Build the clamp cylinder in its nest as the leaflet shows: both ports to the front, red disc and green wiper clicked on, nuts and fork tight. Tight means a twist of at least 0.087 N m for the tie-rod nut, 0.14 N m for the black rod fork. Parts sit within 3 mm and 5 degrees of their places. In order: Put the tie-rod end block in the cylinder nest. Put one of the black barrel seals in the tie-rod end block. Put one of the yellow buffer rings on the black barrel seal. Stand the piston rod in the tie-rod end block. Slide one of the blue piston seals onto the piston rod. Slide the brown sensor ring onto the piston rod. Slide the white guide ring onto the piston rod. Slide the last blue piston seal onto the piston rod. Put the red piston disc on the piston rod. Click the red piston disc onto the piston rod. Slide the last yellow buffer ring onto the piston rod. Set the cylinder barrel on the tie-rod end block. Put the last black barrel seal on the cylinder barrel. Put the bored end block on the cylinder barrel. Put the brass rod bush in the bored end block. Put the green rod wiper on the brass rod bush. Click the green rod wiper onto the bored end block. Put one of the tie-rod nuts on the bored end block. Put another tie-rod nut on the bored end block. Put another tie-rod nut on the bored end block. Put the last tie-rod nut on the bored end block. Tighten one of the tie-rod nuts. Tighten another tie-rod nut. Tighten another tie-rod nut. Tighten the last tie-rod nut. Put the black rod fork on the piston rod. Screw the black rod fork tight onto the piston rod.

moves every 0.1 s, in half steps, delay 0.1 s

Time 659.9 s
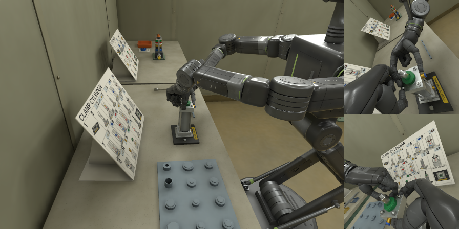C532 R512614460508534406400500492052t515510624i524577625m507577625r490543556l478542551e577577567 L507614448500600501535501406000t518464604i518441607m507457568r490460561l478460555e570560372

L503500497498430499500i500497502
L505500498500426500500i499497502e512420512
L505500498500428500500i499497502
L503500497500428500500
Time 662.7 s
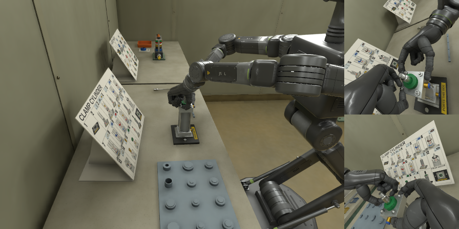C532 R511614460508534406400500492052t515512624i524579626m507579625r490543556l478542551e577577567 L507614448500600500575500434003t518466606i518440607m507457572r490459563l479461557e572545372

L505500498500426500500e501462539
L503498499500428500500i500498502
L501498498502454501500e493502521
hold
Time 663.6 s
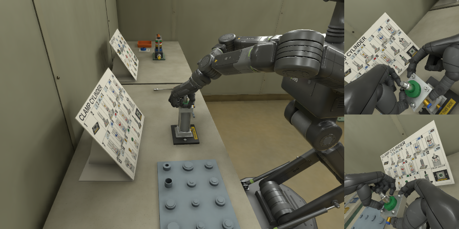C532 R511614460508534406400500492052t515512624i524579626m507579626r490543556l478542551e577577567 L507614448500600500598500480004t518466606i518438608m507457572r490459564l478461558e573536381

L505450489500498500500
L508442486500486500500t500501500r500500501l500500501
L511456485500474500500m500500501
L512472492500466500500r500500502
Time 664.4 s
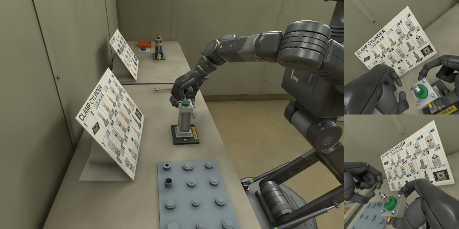C532 R511614460508534406400500492052t515512624i524579626m507579626r490543556l478542551e577577567 L510603445500600500599500512004t518467606i518438608m506457573r490459566l479461559e574531382

L512498503500460500500
L512494503500460500500
L512496503500460500500
L512498503500462500500
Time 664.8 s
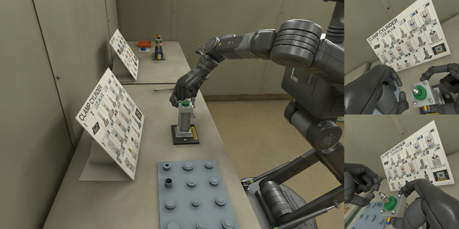C532 R511614460508534406400500492052t515512624i524579626m507579626r490543556l478542551e577577567 L512603446500600501592499539004t518467606i518438608m507457574r490459566l479461559e573532388

L512498503498462499500
L514498504498460499500
L514498504500460500500e497500542
L512498503500460500500
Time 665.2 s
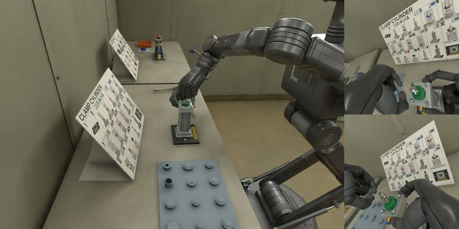C532 R511614460508534406400500492052t516512624i524579626m507579626r490543556l478542551e577577567 L514603447501600500578499563004t518467606i518438608m507457574r490459566l479461559e572532395

L512496503499460502500e493516532
L513498501500460500500e486534522
L513500501500460500500e482546521
L512500503498460499500e482556523
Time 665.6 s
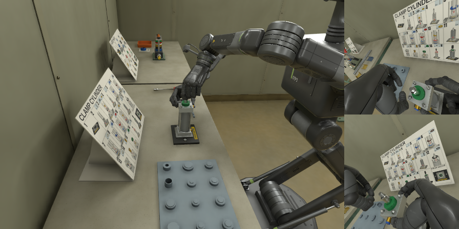C532 R511614460508534406400500492052t515512624i524579626m507579626r490543556l478542551e577577567 L516602448500600501557499582004t518467606i518438608m507457574r490459566l479461559e570535402

L514502504498460499500e484556522
L512504503500460500500e488554523
L512512503500462500500e490554524
L511528500500472500500e490554519
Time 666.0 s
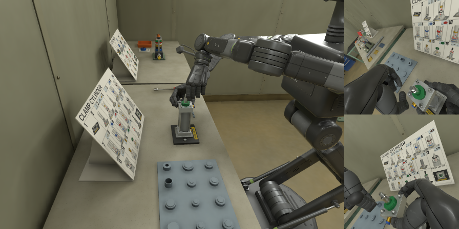C532 R511614460508534406400500492052t516512624i524579626m507579626r490543556l478542551e577577567 L518604449501600500532500595004t518467606i518438608m507457574r490459566l479461559e567545406

L509544499500482500500e493540517
L505534498500490500500e495528511
L503512499e499508506
Le500500504
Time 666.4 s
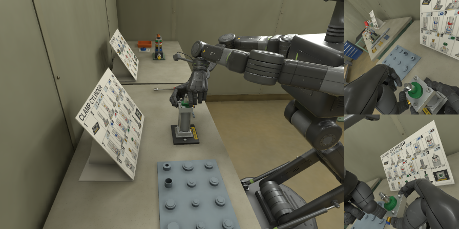C532 R511614460508534406400500492052t516512624i524579626m507579626r490543556l478542551e577577567 L519610449501600500520500598004t518467606i518438608m507457574r490459566l479461559e566554408

hold
hold
hold
L501506498
L501512498
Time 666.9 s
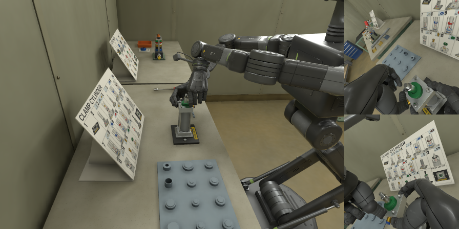C532 R511614460508534406400500492052t516512624i524579626m507579626r490543556l478542551e577577567 L519610450501600500520500598004t518467606i518438608m507457574r490459566l479461559e566554409

L501518498499500502500
L503516497
L503510497
hold
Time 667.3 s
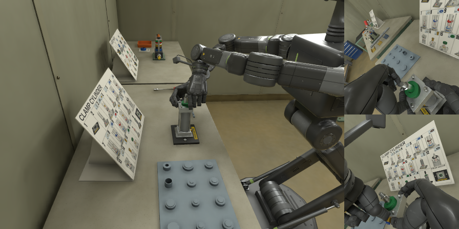C532 R511614460508534406400500492052t516512624i524579626m507579626r490543556l478542551e577577567 L519614449500600500520500598004t518467606i518438608m507457574r490459566l479461559e565556409

Lt500501501
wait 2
Lt500496501i500505500
hold
L501500498500504500500i500501500
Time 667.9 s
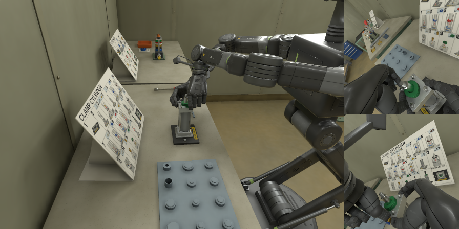C532 R511614460508534406400500492052t516512624i524579626m507579626r490543556l478542551e577577567 L519614449500600500520500598003t517466606i518440609m507457574r490459566l479461559e565556409

L503500499500512500500t500501500i500502499
L503500499500534500500t501497498i502508496m500500499r500500499l500500499
L502500496500556500500t501491495i503514492m500500497r500500497l500500497
L501500498502568501500t502486492i504518489
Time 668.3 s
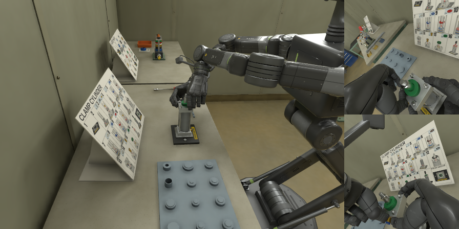C532 R511614460508534406400500492052t516512624i524579626m507579626r490543556l478542551e577577567 L519614449500600499534501594001t518464605i518440609m507457574r490459566l479461559e565555406

L500500500502570501500t501486492m500500497r500500497
L497500501500570500500m500500497r500500497l501499498
Rt504536491 L497500501500572500500i504518489m500500497l501499498e505502437
L498500504503574499500m500500497r500500497l501499498
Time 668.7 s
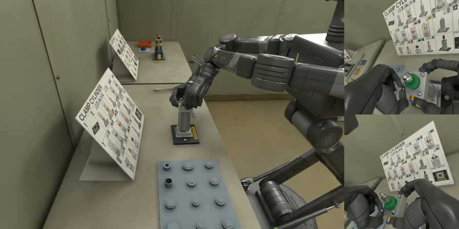C532 R511614461507534406400500492052t515512624i524579626m506579625r490543556l478542551e577577567 L519614448500600499573501568000t519464605i518440609m507457570r490459562l479460556e566552395

L498502504503570499500t500489494i503514492
L498500506502546501500t500496499i501504498m500500501r500500501l500500501
L499502506500522500500t500501500i500498500
Lt500502500i500497500
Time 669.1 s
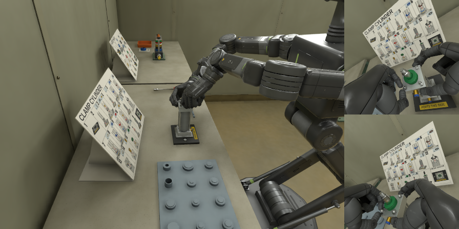C532 R511614461507534406400500493052t515512624i524579625m506579625r490543556l478542551e577577568 L518614448500600500593500536000t519464605i518442608m507457568r491459561l479460555e568553383

L501500509501496498500t500503501
L501500509503464499500
L503500508502430501500i500498501
L505500509500410500500i500499501e486514588
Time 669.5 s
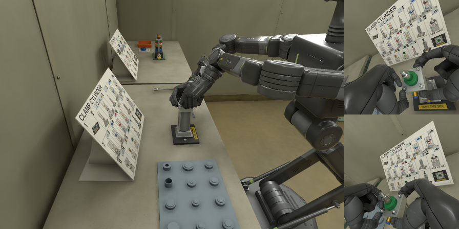C532 R511614461507534406400500492052t515512624i524578625m506579626r490543556l478542551e577577567 L518614448500600500587500549003t519466605i518438608m507457569r491459562l479460556e567553385

L503500508500404500500t500501500e490514594
L504500506500404500500
L506498502500408500500t499498500i501505497m499500505r500500504l500501504
L506498501498436499500t500491497i502511494m500500503r499500502l500501502
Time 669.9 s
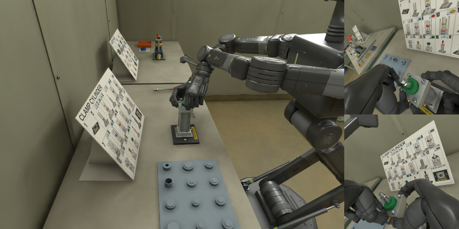C532 R511614460508534406400500492052t516512624i524578626m507579626r490543556l478542551e577577567 L518614449500600501539499592005t519467605i518437609m507457569r491459562l479460556e565556401

Lt499493498i501508495m500499500r499500500l500501500
L503498499500498500500t500495498m500500497r500500497l500500498
L503498497500512500500t500495498i501507496m500500497l500500498
L503498497500536500500t501494498i502508496m500500497r500499498l500499498
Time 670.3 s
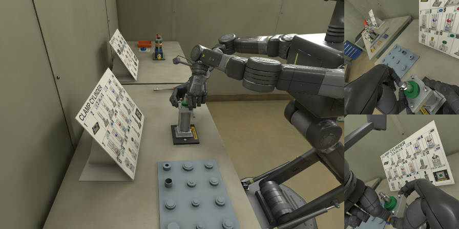C532 R511614460508534406400500492052t516512624i524578626m507579626r490543556l478542551e577577567 L519614449500600500521500598001t518464605i518439608m506457570r490460562l479461556e565559408

L502498496500556500500t501493497i502509495r500499498
L502498496500568500500t500492496i502510495m500499498l500499498e501476446
L501500498502570501500
L498500499502572501500t499491495i502511494m500500499r500499499
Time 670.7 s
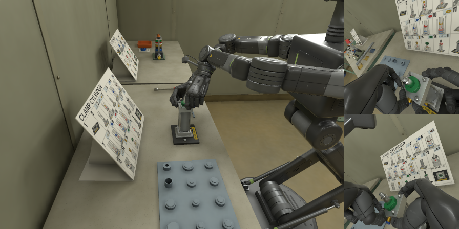C532 R511614460507534406400500492052t516512624i524579626m507579626r490543556l478542551e577577567 L519614449501600500556500583002t519464605i518439608m506456567r490459560l478460554e565556400

L497500501502572501500
L497500503500572500500t500490495i502512494m500500499r500499498l501500499
L498500504500566500500t501492496i502509495r500500499e510494446
L498500506502544501500t500498499i500503499l500499500
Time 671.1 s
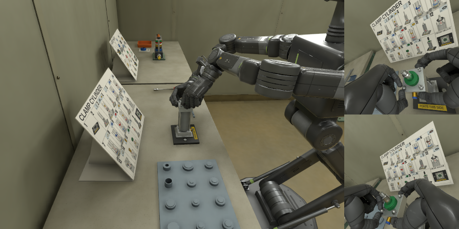C532 R511614461507534406400500492052t515512624i524579625m506579625r490543556l478542551e577577567 L519614448500600499588500547000t518463605i518440607m507456566r490458559l479459553e566554387

L499500506502522501500t500501500i500499500m500500501r500500501l499500501
Lt501504502i500497501r500500501
L501500509500494500500
L501500509502462501500t500502501i500498501
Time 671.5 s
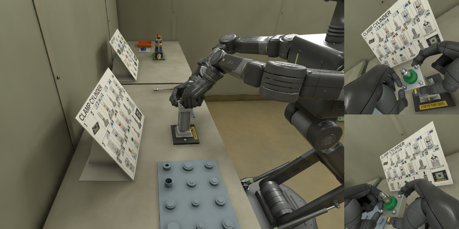C532 R511614461507534406400500492052t515512624i524578625m506579626r490543556l478542551e577577568 L519614448500600500594500535000t518463604i518440607m507456567r490458559l478459554e568553382

L501500507502430501500e487504571
L503500508500410500500t501501501
L501498507500406500500
L502498505500402500500t502500500
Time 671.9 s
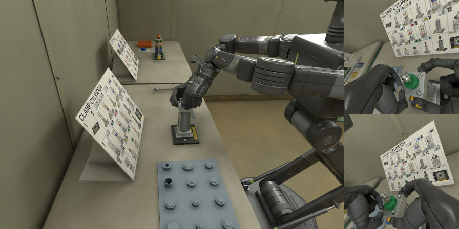C532 R511614461508534406400500492052t516512624i524578625m507579626r490543556l478542551e577577567 L518614449500600500567500574004t517465605i518437609m507456567r490458559l478459554e566554393

L504500502500406500500t502500500i500502499e498522586
L506500501498438499500i500502499
L505498498500474500500i500502499
L503498497500494500500
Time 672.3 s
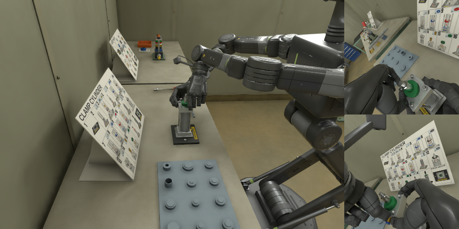C532 R511614460508534406400500492052t516512624i524578625m507579626r490543556l478542551e577577567 L519614450500600500521500598003t519465605i518438608m507456567r490458559l478459554e565558408

Li500501500
hold
Rt501519498i499490499m499490498 L503488499
Rt499500500i500499500m500499500 L502472496t500500501
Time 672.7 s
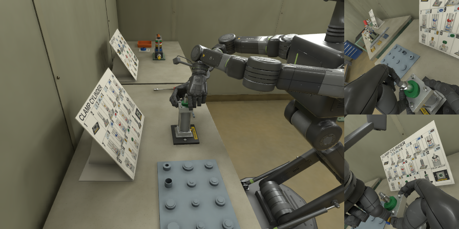C532 R511614460508534406400500492052t516512624i524578626m507579626r490543556l478542551e577577567 L519614449500600500520500598003t519465605i518439608m507456567r490458559l478459554e565558408

Rt500499500i500501500m500501500 L503452488
Rt500499500i500502500m500502500 L504440476t499501501i500499500m500500503r500500502l501501502e504458480
Rt500499500i500502500m500502500 L504448476m500501505r500500503l501502503e506456481
Rt500498500i500502500m500502500 L504470484t499502500m500500505r499500503l501501504
